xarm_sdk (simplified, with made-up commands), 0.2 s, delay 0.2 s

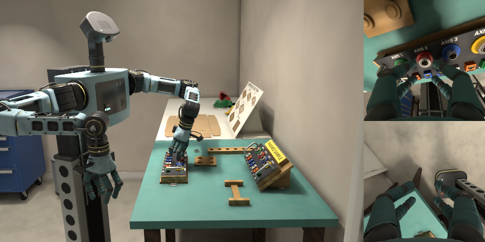R 364 -390 111, 0 0 -100, -99 11 0, 38, tips 18 -27 131, 19 27 131, -19 26 131, -19 -26 131. L 357 113 60, -32 -2 -95, 9 -100 0, 30, tips 18 23 131, 19 -23 131, -19 -23 131, -19 23 131. Base. Camera 951 -1045 561, -42 87 -26, 90 43 -3
right.set_servo_cartesian([364.3, -390.1, 111.1, -180.0, 0.1, -96.3])
right.set_gripper_position(287)
right.move_thumb(18.3, -26.9, 130.7)
right.move_index(18.6, 27.0, 131.1)
right.move_middle(-18.6, 26.3, 130.7)
right.move_ring(-18.6, -26.5, 130.7)
left.set_servo_cartesian([356.8, 113.5, 60.5, -179.7, 18.6, 5.4])
left.set_gripper_position(229)
left.move_thumb(18.5, 23.2, 131.4)
left.move_index(18.6, -23.0, 131.3)
left.move_middle(-18.6, -23.2, 131.1)
left.move_ring(-18.6, 23.3, 130.9)
base.move(0.0, 0.0, 0.0)

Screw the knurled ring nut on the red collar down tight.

right.set_servo_cartesian([364.3, -390.0, 111.2, -179.9, 0.0, -96.3])
right.set_gripper_position(288)
right.move_index(18.6, 27.6, 131.1)
right.move_middle(-18.6, 26.6, 130.8)
right.move_ring(-18.6, -26.3, 130.8)
left.set_servo_cartesian([365.7, 100.7, 60.8, -180.2, 18.9, 65.6])
left.move_index(18.6, -22.8, 131.2)
left.move_middle(-18.6, -22.7, 131.4)
left.move_ring(-18.6, 22.6, 131.0)
base.move(-0.1, 0.0, 0.0)
